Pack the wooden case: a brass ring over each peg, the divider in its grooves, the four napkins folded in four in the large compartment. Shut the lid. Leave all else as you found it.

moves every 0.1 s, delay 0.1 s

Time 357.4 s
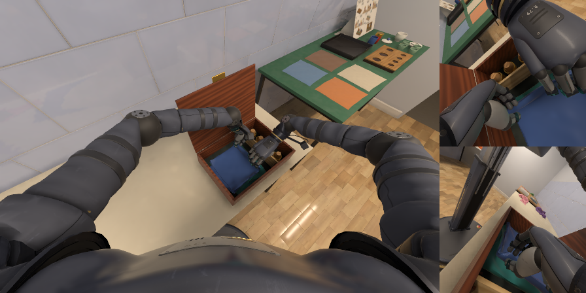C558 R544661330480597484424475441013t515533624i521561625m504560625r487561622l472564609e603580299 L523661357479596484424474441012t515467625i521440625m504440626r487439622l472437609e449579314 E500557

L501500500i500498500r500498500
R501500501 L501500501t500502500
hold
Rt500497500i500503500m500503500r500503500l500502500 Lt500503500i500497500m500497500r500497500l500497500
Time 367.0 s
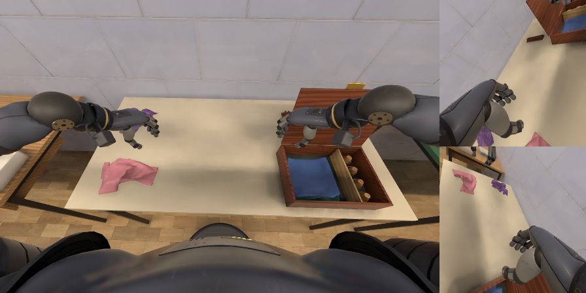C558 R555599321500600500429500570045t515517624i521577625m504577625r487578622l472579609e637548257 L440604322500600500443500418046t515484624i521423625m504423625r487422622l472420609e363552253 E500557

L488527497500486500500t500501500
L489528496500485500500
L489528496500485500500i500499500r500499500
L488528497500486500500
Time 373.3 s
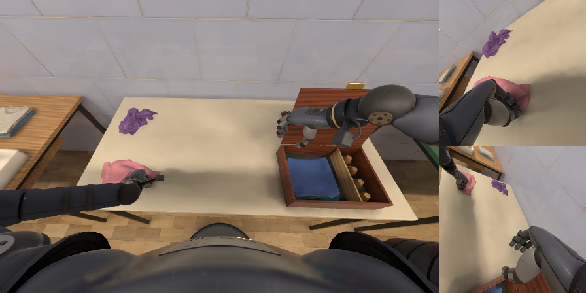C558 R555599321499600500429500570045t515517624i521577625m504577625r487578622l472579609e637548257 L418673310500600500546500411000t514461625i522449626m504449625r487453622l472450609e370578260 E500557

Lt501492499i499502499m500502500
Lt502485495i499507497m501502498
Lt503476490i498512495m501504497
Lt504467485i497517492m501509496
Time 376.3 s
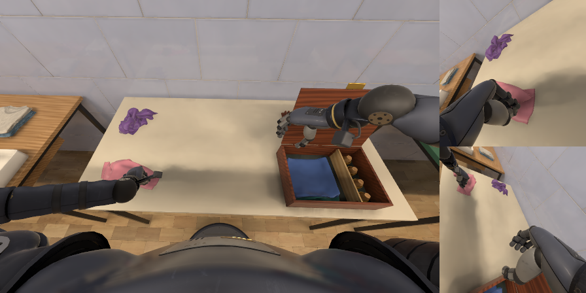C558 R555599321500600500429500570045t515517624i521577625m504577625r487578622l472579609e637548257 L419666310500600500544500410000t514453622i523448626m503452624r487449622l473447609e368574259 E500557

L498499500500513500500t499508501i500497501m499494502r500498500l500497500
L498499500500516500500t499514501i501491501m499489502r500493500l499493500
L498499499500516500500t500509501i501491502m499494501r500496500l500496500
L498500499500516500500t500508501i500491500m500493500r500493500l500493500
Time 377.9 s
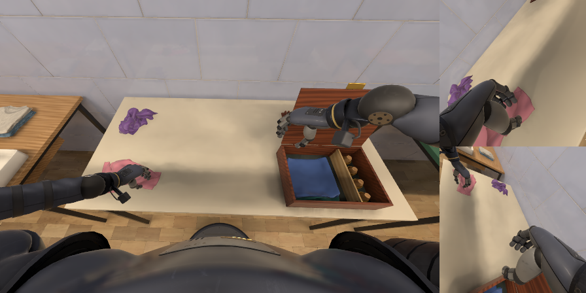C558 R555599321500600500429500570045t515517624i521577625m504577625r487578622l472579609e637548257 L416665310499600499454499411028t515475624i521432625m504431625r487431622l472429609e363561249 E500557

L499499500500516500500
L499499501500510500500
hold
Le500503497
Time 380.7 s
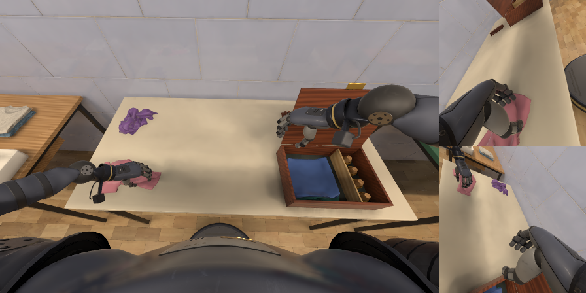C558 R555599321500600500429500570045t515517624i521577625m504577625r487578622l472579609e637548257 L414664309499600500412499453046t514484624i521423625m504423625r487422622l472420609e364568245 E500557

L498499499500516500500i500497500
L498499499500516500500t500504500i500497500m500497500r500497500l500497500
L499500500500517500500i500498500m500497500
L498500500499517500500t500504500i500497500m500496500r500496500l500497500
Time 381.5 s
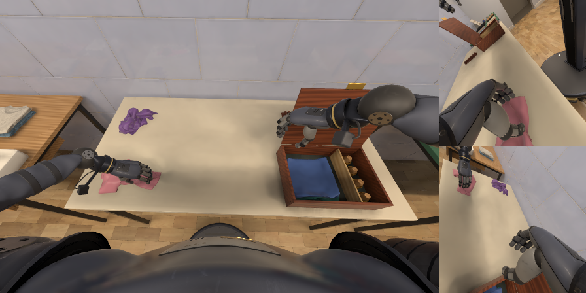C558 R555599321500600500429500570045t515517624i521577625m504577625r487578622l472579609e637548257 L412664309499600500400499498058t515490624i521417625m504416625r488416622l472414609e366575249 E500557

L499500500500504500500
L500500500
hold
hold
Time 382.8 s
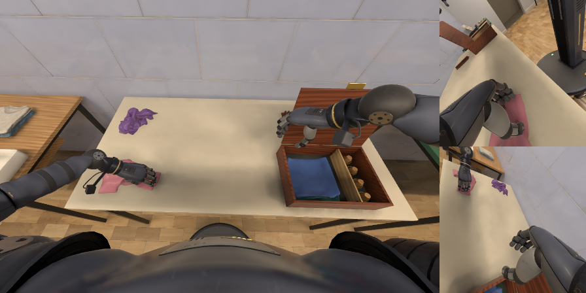C558 R555599321500600500429500570045t515517624i521577625m504577625r487578622l472579609e637548257 L414672309499600500400499505055t515488624i521418625m504418625r488418622l473416609e369581252 E500557

L500504500
hold
hold
Lt500496500i500504500m500504500r500504500l500505500
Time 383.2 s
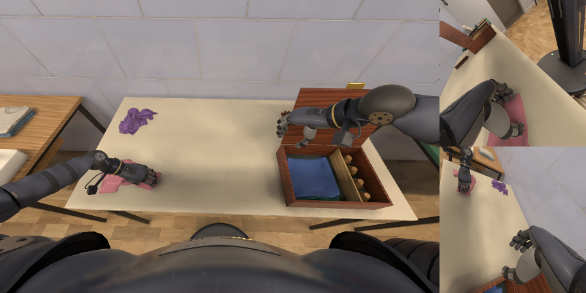C558 R555599321500600500429500570045t515517624i521577625m504577625r487578622l472579609e637548257 L414673310499600500400499505055t515488624i521419625m504418625r488418622l473416609e369582253 E500557

Lt500495500i500505500m500505500r500505500l500506500
Lm500505500r500505500l500506500
Lt500495500i500505500m500505500r500505500l500506500
Li500505500m500505500r500505500l500506500
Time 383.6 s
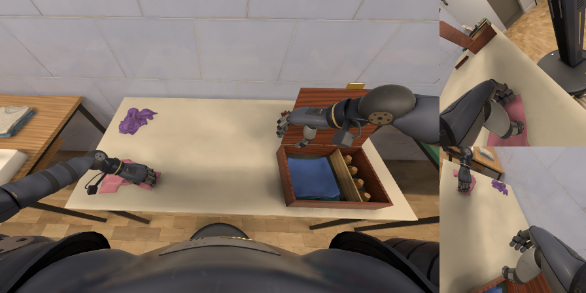C558 R555599321500600500429500570045t515517624i521577625m504577625r487578622l472579609e637548257 L414673310499600500400499505047t515485624i521423625m504424625r488423622l473424609e369582253 E500557

Lt500496500m500505500r500506500l500506500
Lt501495500i500504500m500505500r500506500l500505500
Li500504500m500505500r500506500l500505500
Lt501495500i500504500m500505500r500506500l500505500
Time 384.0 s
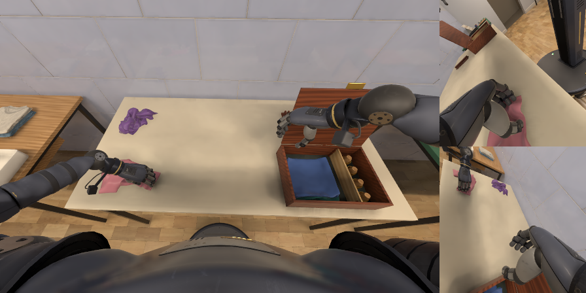C558 R555599321500600500429500570045t515517624i521577625m504577625r487578622l472579609e637548257 L414673310499600500400499505038t515482624i521427625m504430625r488431622l473431609e369582253 E500557

Lt500495500i500504500m500505500r500506500l500505500
Lt500495500i500504500m500505500r500506500l500505500
Lt500495500i500504500m500505500r500506500l500504500
Lt501495500i500504500m500505500r500506500l500504500
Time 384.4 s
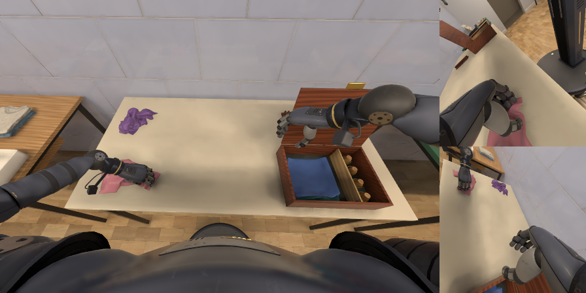C558 R555599321500600500429500570045t515517624i521577625m504577625r487578622l472579609e637548257 L414673310499600500400499505029t514478624i521432625m504436625r488439622l472437609e369582253 E500557

Lt501495500i500504500m500505500r500506500l500504500
Lt501494500i500504500m500505500r500506499l500504500
Lt501494500i500504500m500505500r500506499l500505500
Lt501493500i500504500m500506500r500506500l500505500
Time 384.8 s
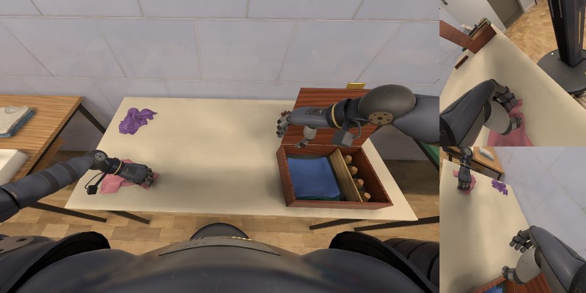C558 R555599321500600500429500570045t515517624i521577625m504577625r487578622l472579609e637548257 L414673310499600500400499505020t514475625i521437625m504442626r488446621l472442609e369582253 E500557

Lt501493500i500504500m500506500l500505500
Lt500493500i500504501m500506500r500505500l500505500
Lt500492499i500504500m500506499l500505500
Lt501497499i500506500m500506499
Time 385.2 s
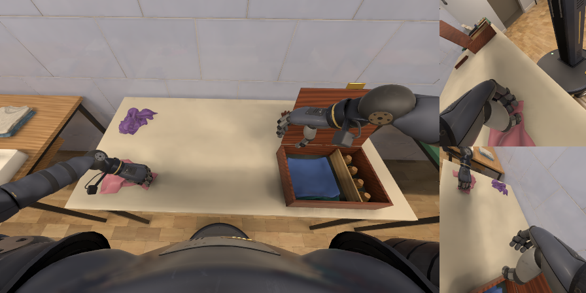C558 R555599321500600500429500570045t515517624i521577625m504577625r487578622l472579609e637548257 L414673310499600500400499505011t514470625i521441626m504448626r488451622l472448609e369581253 E500557

Li500506499
L499504499i500506500
Li500506500
Li500505499
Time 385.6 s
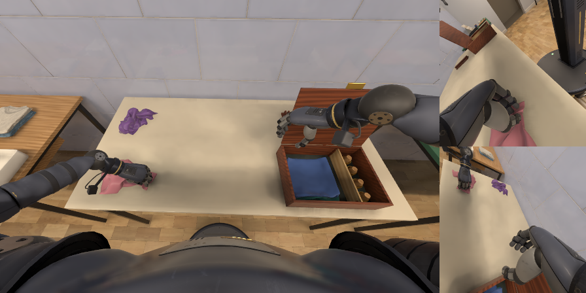C558 R555599321499600500429500570045t515517624i521577625m504577625r487578622l472579609e637548257 L414673310499600500400499505005t515470624i521447626m503452626r488453622l472451609e369582253 E500557

Lt500496499i500502499
Lt501486497i499506498m501504498
Lt503476493i499510496m501507497
Lt504471488i498514493m501509495
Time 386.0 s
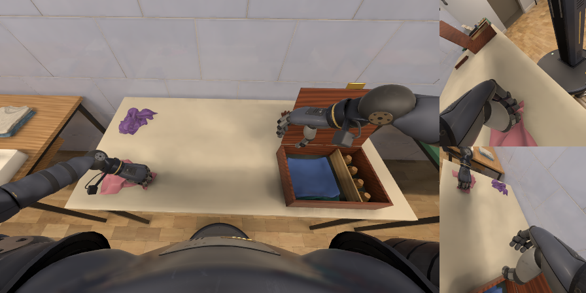C558 R555599321500600500429500570045t515517624i521577625m504577625r487578622l472579609e637548257 L414673310499600500400499505001t515468624i521451625m504452626r488453622l472451609e369582253 E500557

Lt503471488i498515493
Lt503472488
Li496514494
Lt504472488i498516493
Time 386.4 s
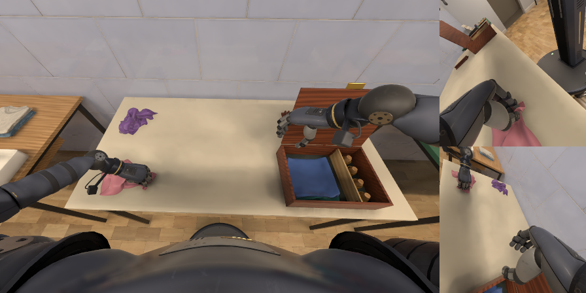C558 R555599321499600500429500570045t515517624i521577625m504577625r487578622l472579609e637548257 L414673310499600500400499505000t514465624i521451625m502452625r488453622l472451609e369582253 E500557

hold
Lt505471488
hold
L499503500
R498501501500501501500 L499499500
R497502502499503503500 L500495500500499500500
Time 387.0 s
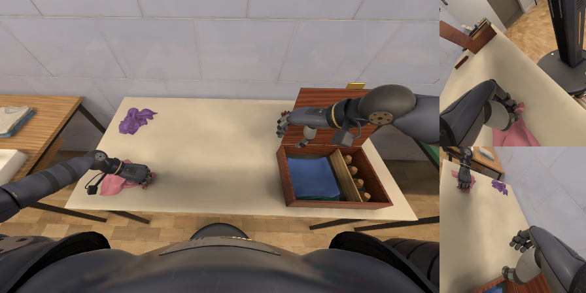C558 R555599321499600500429500570045t515517624i521577625m504577625r487578622l472579609e637548257 L414673310499600500400499505000t513465624i519451625m502452625r488453622l472451609e369582253 E500557

R495504503499505505500 L501487501t505471488
R494506504499506507500 L502479501500499499500
R493507504499507508500 L503476502500498499500
R493506504498507508500 L503475502500498500500
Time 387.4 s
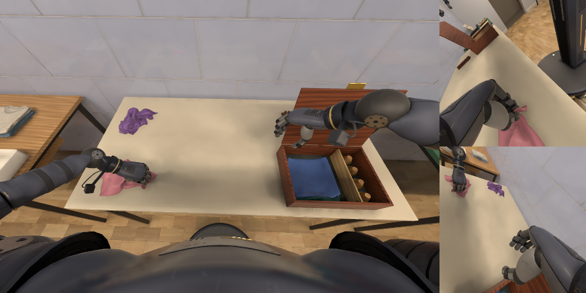C558 R553601322492600499433496575045t515517624i521577625m504577625r487578622l472579609e637549257 L415668310500600500400500504000t513465624i519450625m502452625r488453622l472451609e368578251 E500557

R492506504498507508500 L505474504500498499500
R492507505499508508500 L506473506500497498500
R493508504499508508500 L508471508501496498500
R493507504499507509500 L511469510501495498500
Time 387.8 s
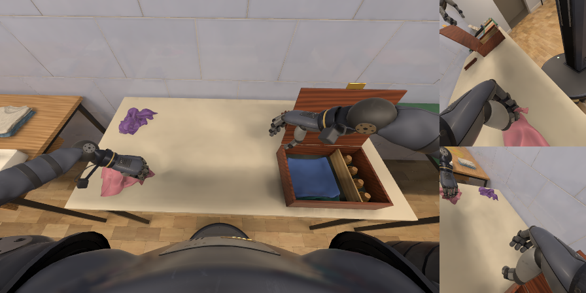C558 R549604324480598498443490582045t515517624i521577625m504577625r487578622l472579609e637550258 L417656312501600500400501500000t513465624i519450625m502452625r488453622l472451609e366573250 E500557

R493507504498507509500 L512468511501495497500
R493507504498507508500 L512468511501495497500
R493507504499507508500 L512469512501494497500
R492507504499508508500 L512469512501494497500
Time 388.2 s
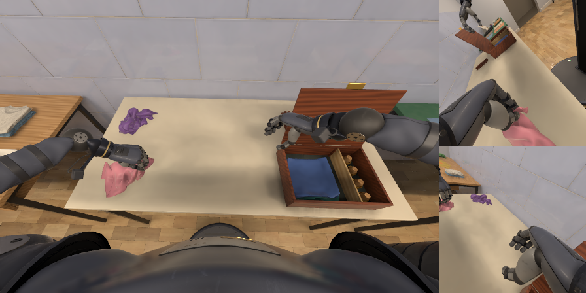C558 R544607326466594498455486588045t515517624i521577625m504577625r487578622l472579609e636552259 L422640317505600503401505491000t513465624i519450625m502452625r488453622l472451609e364568250 E500557

R492507503498508508500 L512468511501495497500
R492506503498507508500 L513468511501495497500
R493507504499507508500 L513468512501495497500
R493507504499508508500 L512469511501495497500e500494505
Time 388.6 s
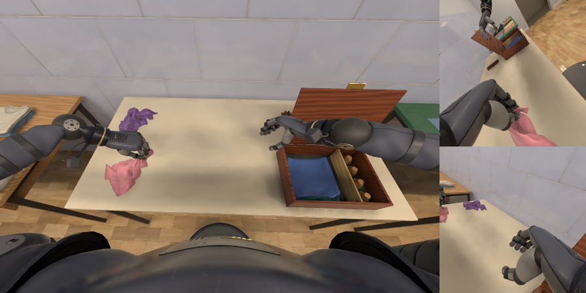C558 R541609328456590500466484593045t515517624i521577625m504577625r487578622l472579609e636554261 L427628322509600505402509484000t513465624i519450625m502452625r488453622l472451609e364566251 E500557

R493507504499508508500 L512469511501494497500
R492507504498507508500 L513468512501494497500
R492507504498507509500 L513469512501494497500
R493507504499508509500 L513469512502494497500
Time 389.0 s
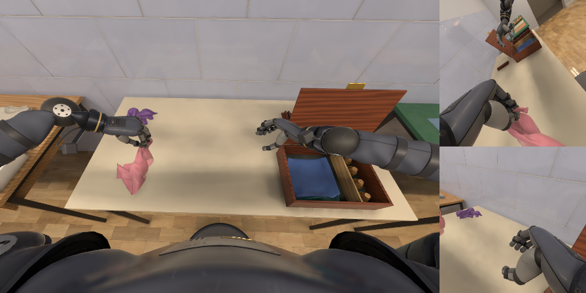C558 R537613330444583504481483597045t515517624i521577625m504577625r487578622l472579609e635559263 L434612328513599507404514475000t513465624i519450625m502452625r488453622l472451609e364564254 E500557

R493508504499508508500 L513469512502493498500
R492508503498507508500 L513469513502493498500
R492507503498507508500 L514469512502493497500
R492507504499508508500 L513469512502493497500
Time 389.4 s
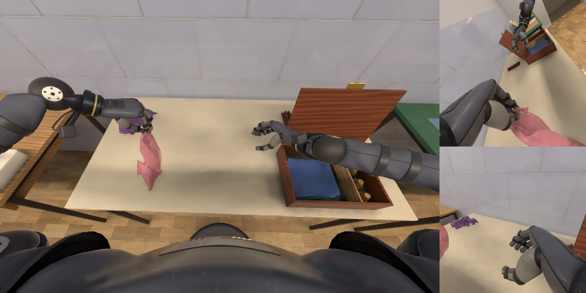C558 R533616332434575509494483598045t515517624i521577625m504577625r487578622l472579609e633566264 L439599333515598511408518466000t513465624i519450625m502452625r488453622l472451609e365565258 E500557

R492507504499508508500 L513469513502493498500
R492507504498508508500 L513469512502493498500
R492508504498507508500e494516503 L514468512502493497500
R492508503499507508500e494516502 L513469512502493497500
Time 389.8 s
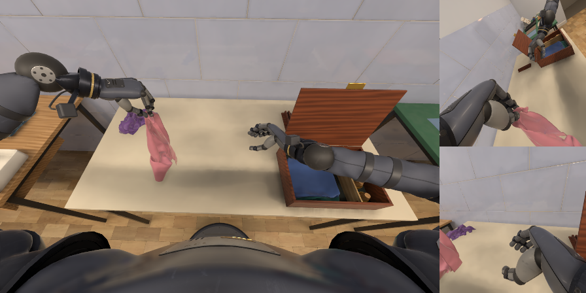C558 R529619334427567515508486599045t515517624i521577625m504577625r487578622l472579609e631574265 L445585339517597516413523456000t513465624i519450625m502452625r488453622l472451609e368565265 E500557

R492507503499508508500 L513469513502493498500
R492507503498508509500 L513469512502493498500
R492508504498507508500 L514469512503493498500
R492508503498507508500 L514469512502493498500e509492521
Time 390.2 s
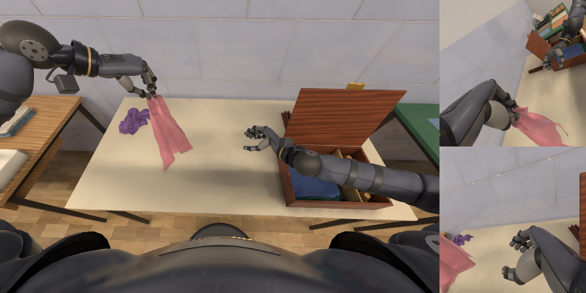C558 R525622335421558522520490597045t515517624i521577625m504577625r487578622l472579609e627582265 L451571345519596521419527448000t513465624i519450625m502452625r488453622l472451609e372564274 E500557

R492508503499508508500 L513469513502493497500
R492507503499508508500 L513469513502493497500
R491507503498507508500 L513470512502493498500
R492507503498507508500 L512472511502493498500
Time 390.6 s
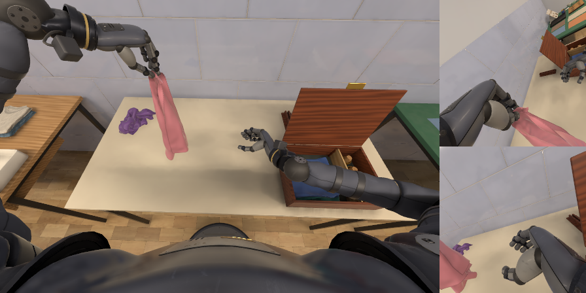C558 R521625337418548530532496595045t515517624i521577625m504577625r487578622l472579609e623591264 L457557351520595525426531441000t513465624i519450625m502452625r488453622l472451609e377560284 E500557

R494505502499505506500 L510478508502495498500
R496504501500503503500 L506485505502497499500
R498502500500502502500 L503493502501498500500
hold
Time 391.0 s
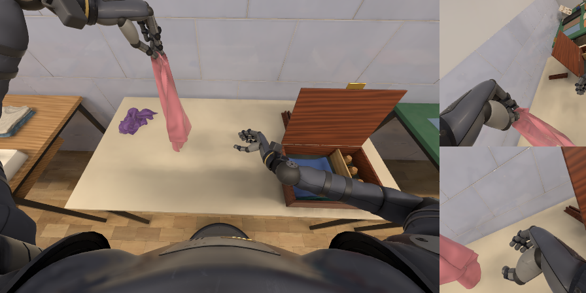C558 R519627338416543535538500592045t515517624i521577625m504577625r487578622l472579609e620596263 L461549354520594528431534437000t513465624i519450625m502452625r488453622l472451609e380558288 E500557

hold
hold
hold
R500500501
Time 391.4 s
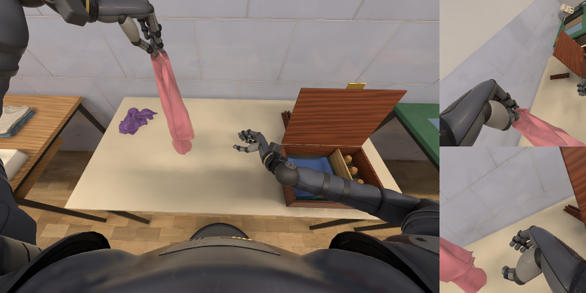C558 R519627338416542535539500592045t515517624i521577625m504577625r487578622l472579609e620597263 L461549354520594529431534436000t513465624i519450625m502452625r488453622l472451609e380557289 E500557

hold
R499499500
hold
R500500500
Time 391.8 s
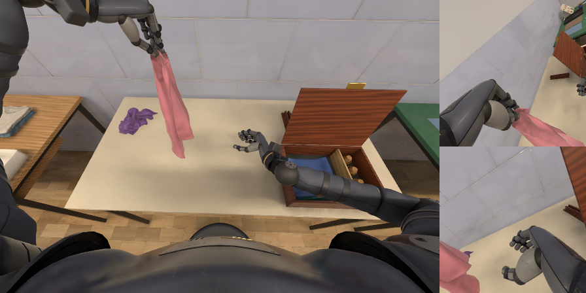C558 R519626338416542535539500592045t515517624i521577625m504577625r487578622l472579609e620597263 L461549354520594529431534436000t513465624i519450625m502452625r488453622l472451609e380557289 E500557

hold
hold
hold
hold
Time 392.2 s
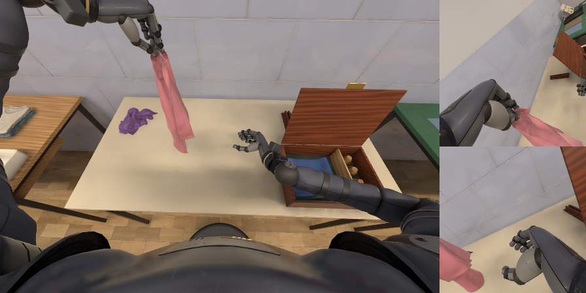C558 R519627338416542535539500592045t515517624i521577625m504577625r487578622l472579609e620597263 L461549354520594529431534436000t513465624i519450625m502452625r488453622l472451609e380557289 E500557

hold
hold
hold
hold
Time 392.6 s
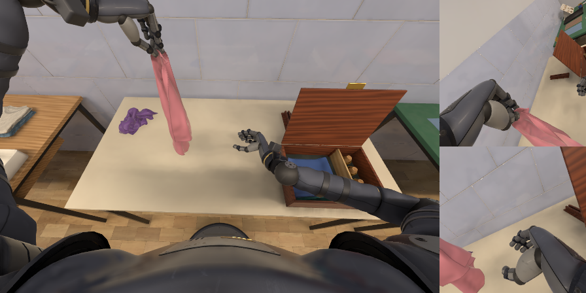C558 R519627338416542535539500592045t515517624i521577625m504577625r487578622l472579609e620597263 L461549354520594529431534436000t513465624i519450625m502452625r488453622l472451609e380557289 E500557

hold
hold
hold
hold
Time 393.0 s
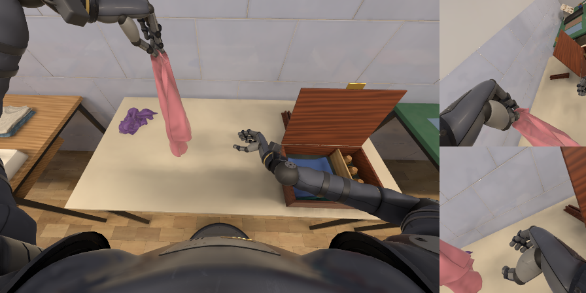C558 R519627338416542535539500592045t515517624i521577625m504577625r487578622l472579609e620597263 L461549354520594529431534436000t513465624i519450625m502452625r488453622l472451609e380557289 E500557

hold
hold
hold
hold
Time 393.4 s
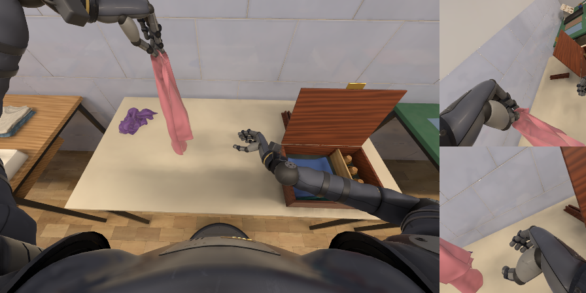C558 R519627338416542535539500592045t515517624i521577625m504577625r487578622l472579609e620597263 L461549354520594529431534436000t513465624i519450625m502452625r488453622l472451609e380557289 E500557

hold
hold
hold
hold
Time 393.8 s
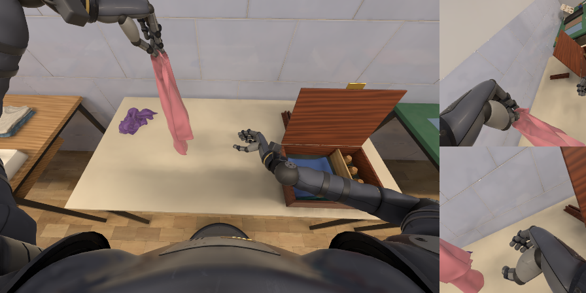C558 R519627338416542535539500592045t515517624i521577625m504577625r487578622l472579609e620597263 L461549354520594529431534436000t513465624i519450625m502452625r488453622l472451609e380557289 E500557

hold
hold
hold
hold
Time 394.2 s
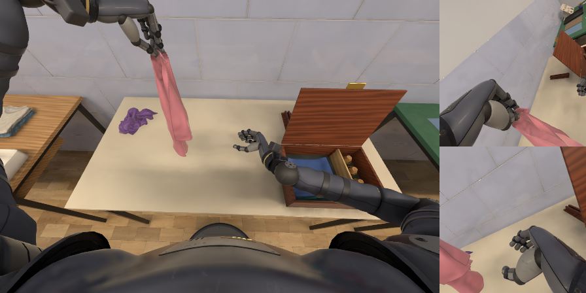C558 R519627338416542535539500592045t515517624i521577625m504577625r487578622l472579609e620597263 L461549354520594529431534436000t513465624i519450625m502452625r488453622l472451609e380557289 E500557

hold
hold
hold
hold
